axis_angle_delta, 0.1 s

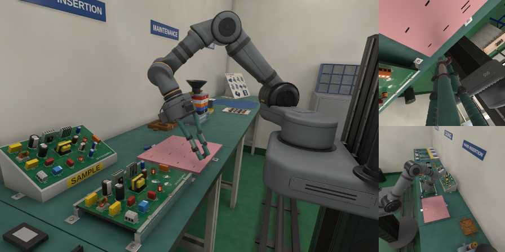R 354 49 67, -52 0 -85, -3 -100 2, 19. Base. Camera 152 669 353, 36 -89 -28, -92 -39 5

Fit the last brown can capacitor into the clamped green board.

position: -0.5 3.0 0.0; rotation: 0.56 0.17 0.81 18.5; gripper: 1.7
base: 0.0 0.0 0.0
